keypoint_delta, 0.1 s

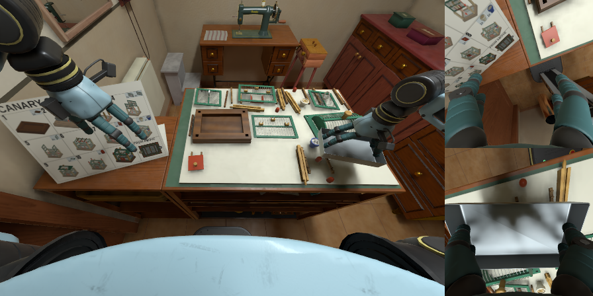R 430 418 278, 1 100 0, -97 1 24, 112, tips 19 -81 124, 19 74 126, -19 74 126, -19 -81 123. L -256 280 222, 0 100 0, 92 -1 -38, 112, tips 19 66 131, 19 -66 131, -19 -66 131, -19 66 131. Base. Head 0 57. Camera 540, 1 84 54, 100 -1 0

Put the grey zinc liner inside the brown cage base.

R505501500498501499498500499t502467460i500544446m500544446r500463448 L505499499499500501499499501 B500510500
